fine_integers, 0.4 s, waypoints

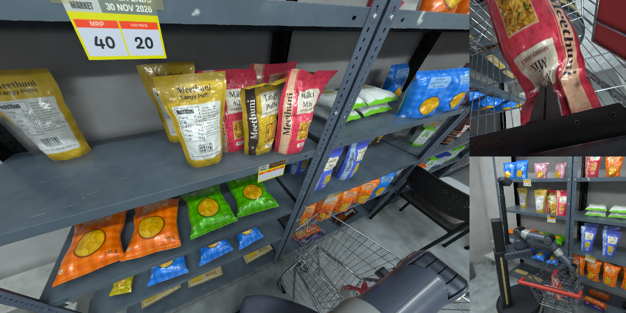R 320 -367 734, -46 58 -68, -79 -61 1, 1. Base. Head 13 38. Camera 26 171 1616, 77 18 -61, 23 -97 0
32043,-36677,73442,-23301,11462,10313,62,0,0,0,2349,6566

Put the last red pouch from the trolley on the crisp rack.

30928,-35233,74598,-23295,11459,10325,152,-6,3,-1,2324,6570
